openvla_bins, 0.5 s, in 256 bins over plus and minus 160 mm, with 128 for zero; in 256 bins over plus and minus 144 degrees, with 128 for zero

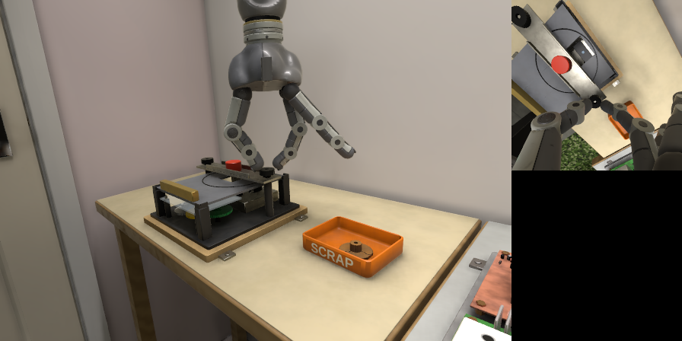R 21 -23 501, 5 96 27, 100 -5 0, 14, tips 0 -20 176, 30 124 157, 0 17 178, -30 122 159. Camera 1028, -7 -97 -25

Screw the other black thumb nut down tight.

127 127 130 125 78 114 21 128 128 128 128 128 128 128 128 128 128 128 128
